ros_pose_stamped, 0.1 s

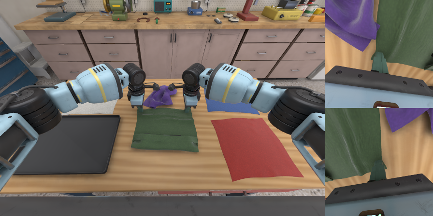R 581 -124 874, 0 -1 -100, 100 0 0, 0. L 584 109 874, 0 0 -100, -100 1 0, 0. Base. Head 0 49. Camera 168 0 1358, 66 0 -75, 0 -100 0
right_pose: {position: {x: 0.5813, y: -0.1242, z: 0.8736}, orientation: {x: 0.708, y: 0.706, z: -0.004, w: 0.003}}
right_gripper: {position: 0.0000}
left_pose: {position: {x: 0.5841, y: 0.1088, z: 0.8736}, orientation: {x: -0.705, y: 0.710, z: -0.001, w: 0.001}}
left_gripper: {position: 0.0000}
base: {forward: 0.0000, left: 0.0000, turn_left: 0.000}
head: {pan: -0.001, tilt: 0.849}

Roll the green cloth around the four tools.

right_pose: {position: {x: 0.5788, y: -0.1252, z: 0.8697}, orientation: {x: 0.708, y: 0.706, z: -0.008, w: 0.002}}
left_pose: {position: {x: 0.5809, y: 0.1084, z: 0.8697}, orientation: {x: -0.704, y: 0.710, z: -0.001, w: 0.001}}
base: {forward: 0.0000, left: 0.0002, turn_left: 0.000}
